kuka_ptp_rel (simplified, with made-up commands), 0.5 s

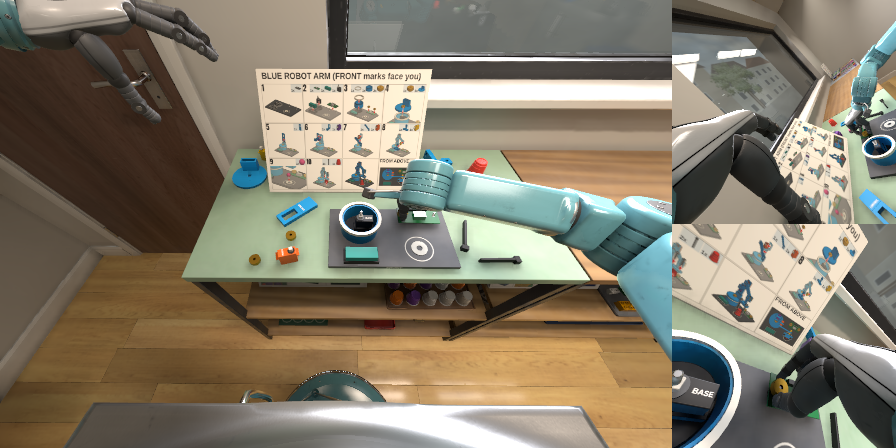R joints 78 37 -81 114 32 -97 95, 535 -163 843, 4 -1 -100, 92 -38 4, 7, tips 7 31 123, 17 62 125, 7 45 63. L joints 80 63 -38 102 115 -62 -25, 530 229 1132, 25 -43 -86, -43 75 -50, 96, tips 15 17 121, 21 -110 122, 4 -111 123. Torso joints 230. Base. Camera 174 1 1275, 59 0 -80, 1 -100 0

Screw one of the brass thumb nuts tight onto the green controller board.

R: PTP_REL {A1 0.38, A2 -3.96, A3 0.14, A4 -3.32, A5 1.24, A6 -7.34, A7 8.19}
R: GRIP(0.0)
R: SET_thumb({thumb_x 2.7, thumb_y 1.1, thumb_z -1.0})
L: PTP_REL {A1 0.01, A2 0.07, A3 0.03, A4 0.11, A5 0.01, A6 0.02, A7 0.07}
L: GRIP(95.4)
